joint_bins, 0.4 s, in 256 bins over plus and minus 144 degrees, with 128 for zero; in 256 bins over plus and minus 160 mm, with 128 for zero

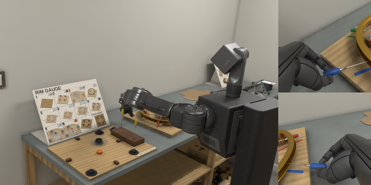R joints 91 63 -122 62 -3 27 155, 631 -430 66, 25 70 -67, 94 -33 0, 2, tips 13 29 104, 14 49 105, 6 38 52, -8 36 48, -17 33 44. L joints 93 15 -123 50 125 -24 25, 719 54 66, -4 -44 -90, -100 9 0, 1, tips 12 -30 104, 13 -49 105, 6 -38 53, -9 -36 48, -17 -33 44. Torso joints 714. Base. Camera -700 1078 787, 76 -57 -31, -59 -81 7

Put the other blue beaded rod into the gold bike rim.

124 124 132 123 131 133 125 0 128 128 128 128 128 128 128 128 128 128 128 128 128 128 128 126 126 129 128 128 130 130 0 128 128 128 128 128 128 128 128 128 128 128 128 128 128 128 128 128 128 128
